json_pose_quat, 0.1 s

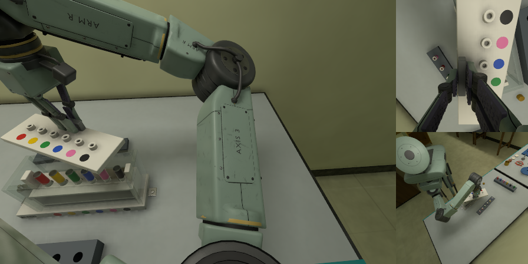R 370 419 209, 0 0 -100, -99 -12 0, 12. Base. Head 26 46. Camera 229 35 481, 62 30 -72, 44 -90 0
{"arm": {"position": [0.370, 0.419, 0.209], "rotation": [0.002, -0.749, 0.662, -0.002], "gripper": 0.012}, "base": [0.000, 0.000, 0.000], "head": [0.453, 0.803]}

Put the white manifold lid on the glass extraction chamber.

{"arm": {"position": [0.350, 0.401, 0.206], "rotation": [-0.002, -0.822, 0.569, 0.000], "gripper": 0.006}}
